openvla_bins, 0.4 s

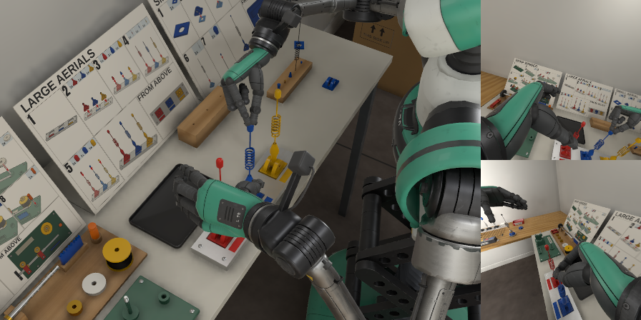R 17 -80 1140, 17 98 12, -95 19 -26, 0, tips 19 41 125, 17 51 126, 7 44 67, -10 41 60, -21 40 54. L -29 30 913, -4 -25 97, 98 15 8, 96, tips 15 12 123, 21 -106 124, 4 -106 125, -13 -107 122, -28 -104 102. Base. Camera 1081, 0 -65 -76

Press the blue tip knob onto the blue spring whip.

127 116 117 128 128 128 0 128 132 126 129 124 126 128 128 128 128 128 128 128 128 128 128 128 128 128 128 128 255 128 128 128 128 128 128 128 128 128 128 128 128 128 128 128 128 128 128
